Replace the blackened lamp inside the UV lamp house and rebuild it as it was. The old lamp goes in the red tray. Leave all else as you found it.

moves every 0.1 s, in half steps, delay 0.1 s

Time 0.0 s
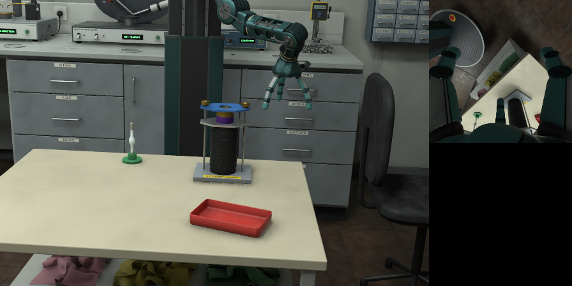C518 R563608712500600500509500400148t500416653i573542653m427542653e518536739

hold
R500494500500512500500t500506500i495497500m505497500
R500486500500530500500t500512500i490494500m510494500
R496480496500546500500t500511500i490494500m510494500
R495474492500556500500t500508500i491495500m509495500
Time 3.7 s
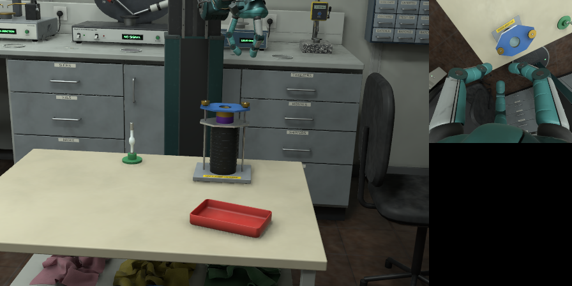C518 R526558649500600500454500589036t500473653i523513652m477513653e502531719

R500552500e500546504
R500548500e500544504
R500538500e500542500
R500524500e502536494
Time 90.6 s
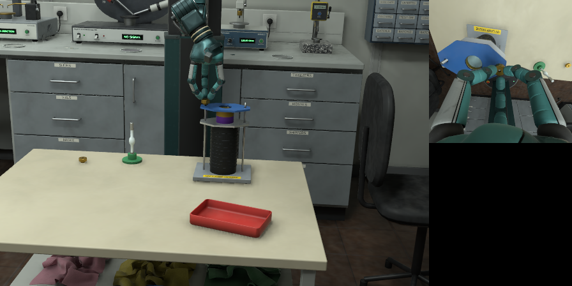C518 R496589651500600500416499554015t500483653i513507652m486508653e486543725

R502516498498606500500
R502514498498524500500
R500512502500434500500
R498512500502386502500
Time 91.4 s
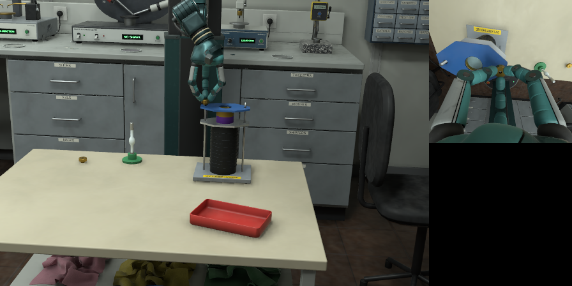C518 R497590651499600499406499535014t500484652i513508652m487508652e485541722

R500508498502380498500i500500501
R500506500502422498500
R502506500502468498500
Rm500500501
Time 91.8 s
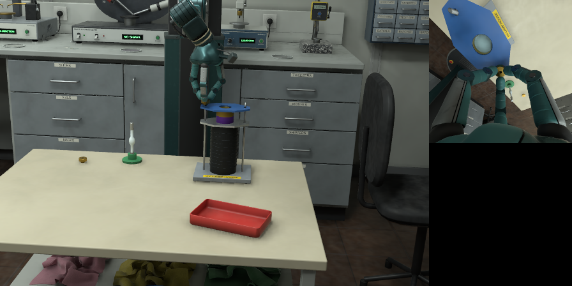C518 R497590651499600499408499461014t500485652i513508653m487508652e485532710

hold
R500506500502504498500t500497501i503502500m497502501
R500500500502538498500t500491500i509505499m491505501
R500492500500574498500t500486500i513507499m487508501
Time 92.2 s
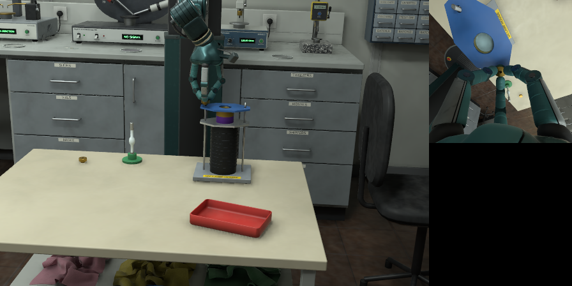C518 R497590651499600499409499460014t500484652i513508653m487508652e485531709

R500490502500594498500t500488500i508505500m491505500
R502492504500598498500t500496500i503502501m497502500
R502498504500598498500t500502500
R502500502500598498500m501499500
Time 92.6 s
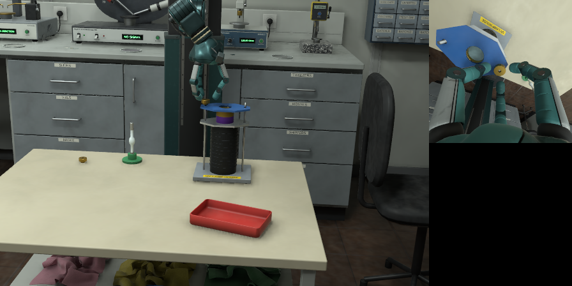C518 R496589650499600500402499520040t500471653i524514652m476514653e484539719

R502502500500598500500
R502502498500598500500
R500502500498598500500
R500504502498592500500
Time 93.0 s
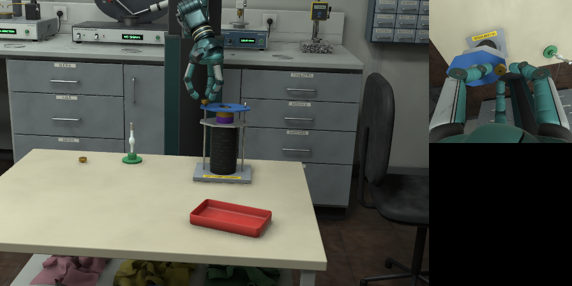C518 R497589651500600501439500579036t500474653i523513653m477513653e487545729

R502510500500558500500
R502514500500522500500
R500514500
R500514500
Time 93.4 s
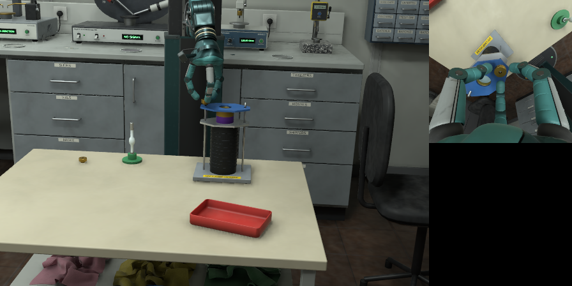C518 R497591651500600500478500598036t500474653i523513653m477513653e490547732

hold
hold
hold
R500502500t500505500i495497500m505497500
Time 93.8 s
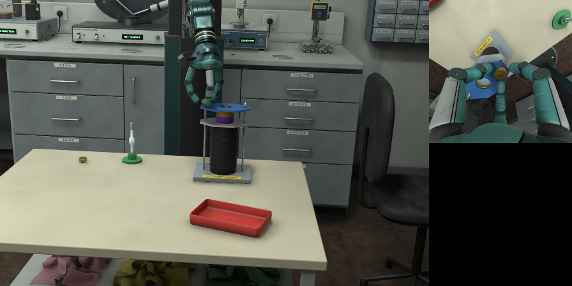C518 R497592651500600500478500597036t500474653i523513653m477513653e490547733

R500504500
Rt500505500i495497500m505497500
Rt500505500i495497500m506497500
Rt500505500i495497500m506497500
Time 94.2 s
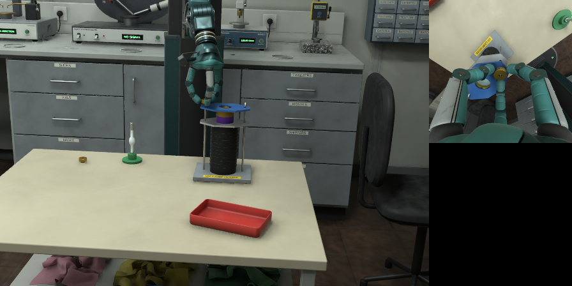C518 R497593651500600500478500597026t500479653i519511653m482511653e490547733

Rt500501500i495497500m503498500
Rt500504498i495497497m506497497
Rt500510496i488493493m513493493
Rt500512494i485492491m516491491
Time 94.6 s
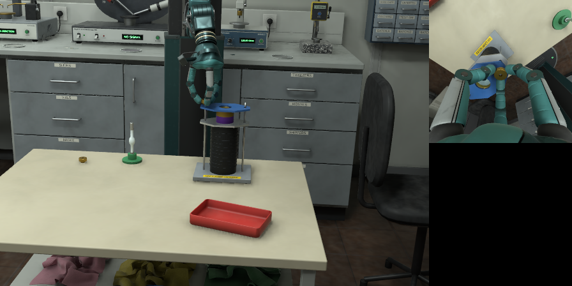C518 R497593651500600500478500597021t500481653i516509654m484509654e490547733

hold
R500500500500492500500
R500500500502452500500
R498498500502408500500
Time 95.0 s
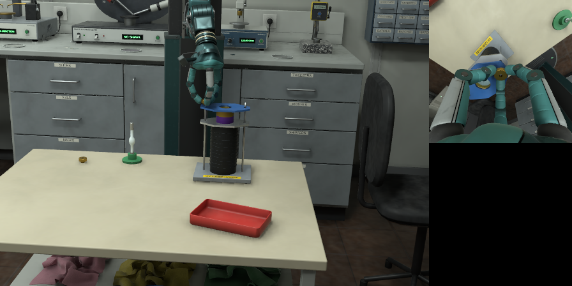C518 R497593651500600500476500597019t500482652i516509653m485509653e490547733

R498498500500384500500t500511495i485491492m515491491
R498498500498378500500t500513494i483490490m517490490
R498498500500378500500t500514493i482489489m519489488
R500498498500386498500t500515493i481489488
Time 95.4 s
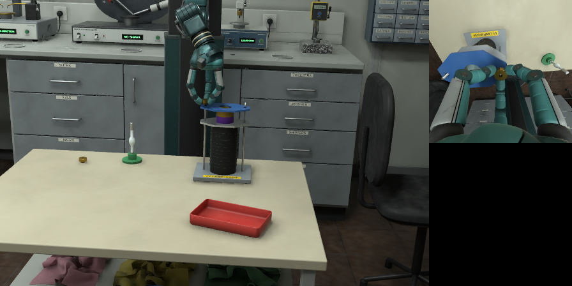C518 R497593651499600500416499554019t500482652i516509653m485509653e486544726

R500498498500426498500
hold
R498498500502494500500
hold
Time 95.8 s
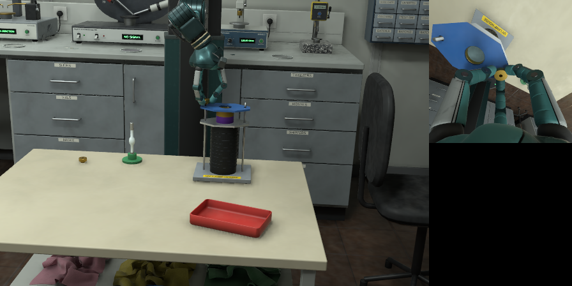C518 R497593651500600499400500503018t500482652i515509652m485509653e484538717

hold
R500496500t500510496i486492493m514492493
R500494500
R500494500
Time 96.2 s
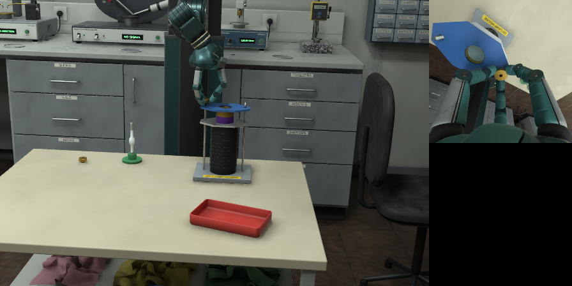C518 R497592651500600500400500502019t500482652i516509652m485509652e484537717

hold
hold
hold
R500478500
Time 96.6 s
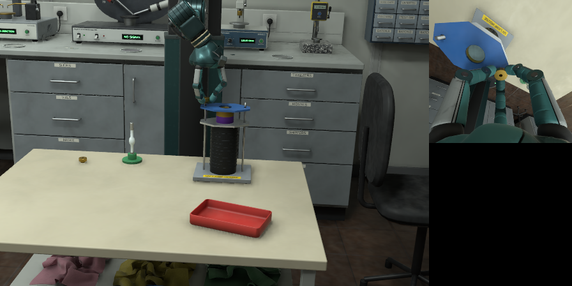C518 R497592651500600500400500502019t500482652i516509653m485509653e484537717

R498458500500502500500
R486466505498508500500
R467492511500516500500
R438520521500530500500
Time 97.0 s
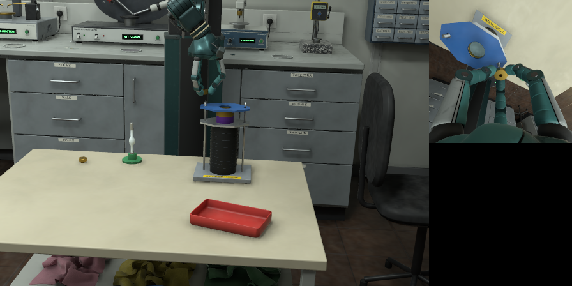C518 R495586651500600500400500506019t500482652i516509653m485509653e484538717

R414536527500542500500
R401544534500548500500
R399546534500550500500
R399546534500550502500
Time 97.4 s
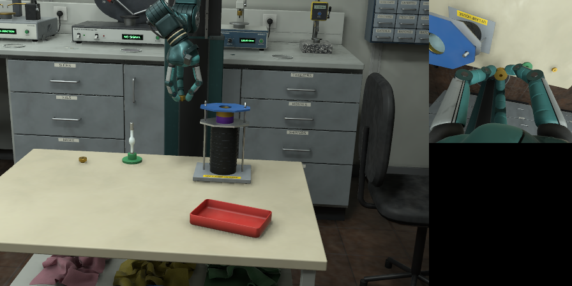C518 R477593657501600500407501536019t500482652i516509653m485509653e478543725

R401546532500550502500t500512494i484490491m516491491
R401544532500550500500t500511495i485491492m515491492
R401546532500550500500t500513494i483490490m517490490
R399544532500550502500t500514493i481488489m519489489
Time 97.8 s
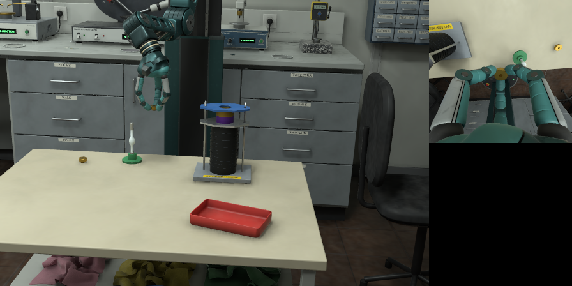C518 R456603664501600500426501567019t500482652i516509653m485509653e472546734

R399546534500548502500t500515493i480488488m519488488
R399544534500548502500
R401544532500550502500
R401544532500550502500
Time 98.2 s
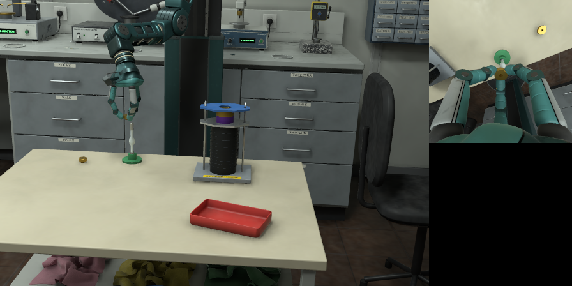C518 R435613671500600500454500589018t500483652i516509653m485508652e467547739

R403544532500548500500
R412538527500542502500
R428532522500536502500
R459518513500522502500
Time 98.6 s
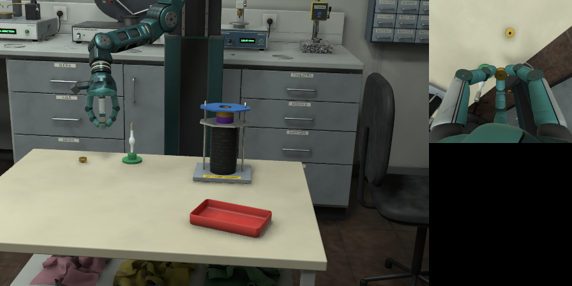C518 R415621677500600500486500599018t500483652i516509653m485508652e459544739

R486506505
hold
hold
hold
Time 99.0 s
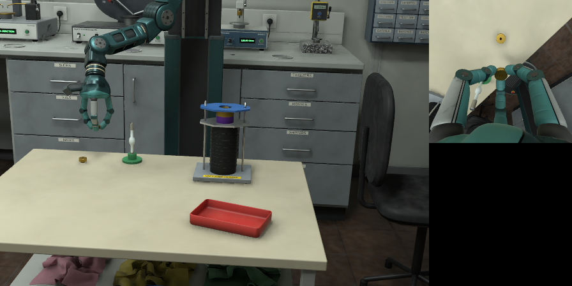C518 R412623678500600500493500600018t500483652i516509653m485508652e456543738

hold
R500504500
R500516500e498514500
R500532500e500532500
